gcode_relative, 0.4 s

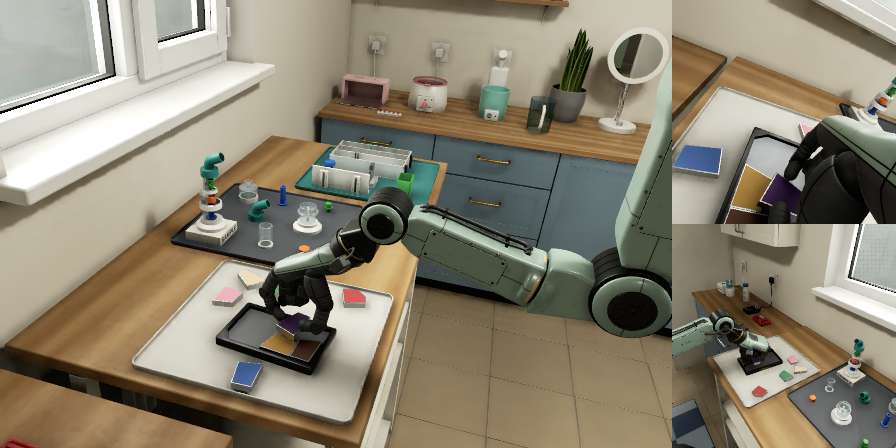R 512 190 860, -3 19 -98, 100 9 -1, 17, tips 22 31 129, 23 80 131, 8 54 76, -14 52 67. Camera 12 751 1450, 53 -71 -46, -78 -63 6

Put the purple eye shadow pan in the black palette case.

G91 G1 X7.7 Y-8.1 Z-1.6 A0.1 B-0.5 C6.2 S1.8
